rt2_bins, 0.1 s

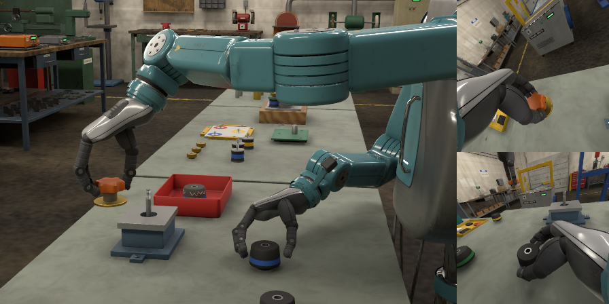R 377 169 33, -3 79 -61, 100 4 0, 63, tips 15 8 125, 21 86 125, 4 86 125. L 609 313 179, 0 0 -100, -77 -64 0, 37, tips 16 -20 124, 21 -71 125, 4 -71 126. Base. Camera 240 1224 459, 19 -96 -23, -98 -19 1

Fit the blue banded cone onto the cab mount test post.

0 128 128 128 128 128 128 105 128 132 128 128 123 128 128 124 128 128 128 128 128 128 128 198 128 128 128 128 128 128 128 128 128 128 128 128
